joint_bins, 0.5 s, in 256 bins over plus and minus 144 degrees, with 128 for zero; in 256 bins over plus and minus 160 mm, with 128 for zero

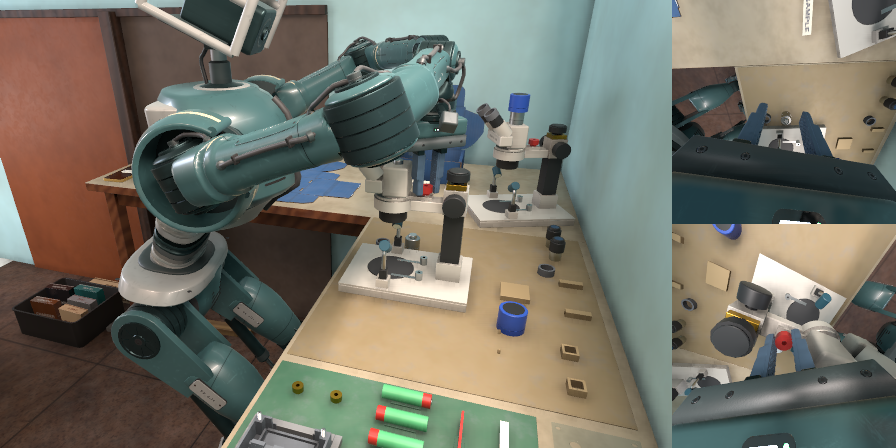R joints 113 27 -91 102 113 -95 -39, 403 -68 192, -1 1 -100, -91 -41 0, 22. L joints 116 42 -96 106 112 -96 -54, 417 165 191, 0 0 -100, 88 -47 0, 46. Torso joints 263. Base. Camera 325 -852 472, -9 91 -41, 100 10 -1

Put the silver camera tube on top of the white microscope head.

134 128 121 128 132 133 179 0 128 128 128 128 128 128 128 106 129 128 128 128
